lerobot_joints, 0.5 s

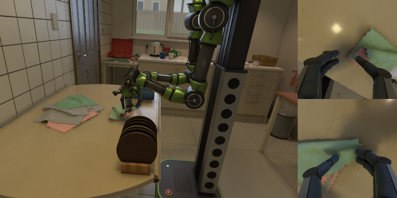R joints -10 -11 106 22 -55 148, 458 -114 797, 6 4 -100, -81 -59 -8, 40, tips 0 -29 145, 12 28 147, -12 28 147. L joints -8 -2 111 29 -80 135, 478 113 873, 0 0 -100, 57 -82 0, 39, tips 0 29 145, 12 -28 147, -12 -28 147. Torso joints 656. Base. Camera 305 1119 1342, 3 -93 -36, -100 -6 6
{"right_j1.pos": -10.3, "right_j2.pos": -11.0, "right_j3.pos": 105.9, "right_j4.pos": 21.6, "right_j5.pos": -55.3, "right_j6.pos": 148.2, "right_grip.pos": 32, "right_thumb_x.pos": 0.0, "right_thumb_y.pos": -29.5, "right_thumb_z.pos": 145.3, "right_index_x.pos": 11.5, "right_index_y.pos": 27.8, "right_index_z.pos": 146.5, "right_middle_x.pos": -11.5, "right_middle_y.pos": 27.8, "right_middle_z.pos": 146.8, "left_j1.pos": -7.8, "left_j2.pos": -2.3, "left_j3.pos": 111.0, "left_j4.pos": 28.7, "left_j5.pos": -80.2, "left_j6.pos": 135.3, "left_grip.pos": 31, "left_thumb_x.pos": 0.0, "left_thumb_y.pos": 28.6, "left_thumb_z.pos": 145.3, "left_index_x.pos": 11.5, "left_index_y.pos": -27.8, "left_index_z.pos": 146.6, "left_middle_x.pos": -11.5, "left_middle_y.pos": -27.8, "left_middle_z.pos": 146.5, "t1.pos": 656.4, "forward.pos": 0.0, "left.pos": 0.0, "turn_left.pos": 0.0}

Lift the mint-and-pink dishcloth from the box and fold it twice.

{"right_j1.pos": -8.8, "right_j2.pos": -12.9, "right_j3.pos": 107.0, "right_j4.pos": 23.5, "right_j5.pos": -54.7, "right_j6.pos": 146.0, "right_grip.pos": 19, "right_thumb_x.pos": 0.0, "right_thumb_y.pos": -20.6, "right_thumb_z.pos": 145.3, "right_index_x.pos": 11.5, "right_index_y.pos": 19.4, "right_index_z.pos": 146.3, "right_middle_x.pos": -11.5, "right_middle_y.pos": 18.5, "right_middle_z.pos": 146.6, "left_j1.pos": -7.8, "left_j2.pos": -2.2, "left_j3.pos": 111.0, "left_j4.pos": 28.7, "left_j5.pos": -80.2, "left_j6.pos": 135.3, "left_grip.pos": 31, "left_thumb_x.pos": 0.0, "left_thumb_y.pos": 28.8, "left_thumb_z.pos": 145.3, "left_index_x.pos": 11.5, "left_index_y.pos": -28.2, "left_index_z.pos": 146.7, "left_middle_x.pos": -11.5, "left_middle_y.pos": -27.6, "left_middle_z.pos": 146.9, "t1.pos": 656.3, "forward.pos": 0.0, "left.pos": 0.0, "turn_left.pos": 0.0}
